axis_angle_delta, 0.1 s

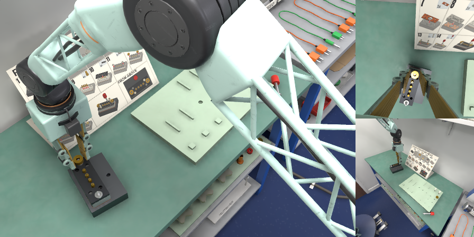R 901 139 104, 0 0 -100, -8 -100 0, 35. Camera 294 377 1041, 42 -44 -79, -72 -69 0

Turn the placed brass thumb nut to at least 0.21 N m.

position: 0.0 0.0 0.0; rotation: 0.11 0.04 -0.99 0.1; gripper: 0.0
